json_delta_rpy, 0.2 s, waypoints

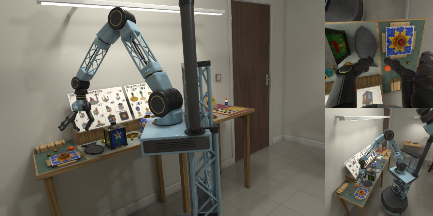R 601 -187 161, 7 15 -99, 87 47 13, 27, tips 0 -26 176, 30 117 163, 0 24 178, -30 124 157. Base. Camera 20 1085 502, 5 -98 -20, -100 -4 -9

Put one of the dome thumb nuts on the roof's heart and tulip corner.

{"arm": {"position": {"x": 55.8, "y": 10.2, "z": -23.2}, "rotation": {"roll": -1.8, "pitch": -1.2, "yaw": 8.0}, "thumb": {"thumb_x": 0.0, "thumb_y": -0.6, "thumb_z": 0.2}, "index": {"index_x": 0.0, "index_y": 7.1, "index_z": -6.9}, "middle": {"middle_x": 0.0, "middle_y": -0.4, "middle_z": -0.4}, "ring": {"ring_x": 0.0, "ring_y": 0.5, "ring_z": 0.0}}}
